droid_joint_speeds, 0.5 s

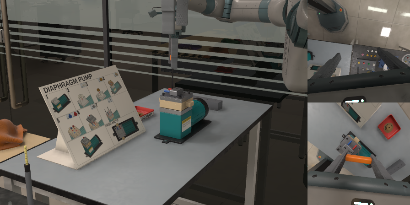R joints 81 53 -72 116 -90 102 45, 537 -286 288, 1 0 -100, 30 -95 0, 79. L joints 8 122 14 115 129 -94 29, 377 460 533, 0 0 -100, 0 100 0, 128. Torso joints 793. Base. Camera 198 1347 640, 24 -93 -30, -97 -25 0

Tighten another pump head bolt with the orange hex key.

[0.01, 0.01, -0.01, -0.01, 0.01, -0.01, -2.07, 0.46, 0.00, 0.00, 0.00, 0.00, 0.00, 0.00, 0.00, 0.00, -0.001, 0.000, 0.000, 0.000]
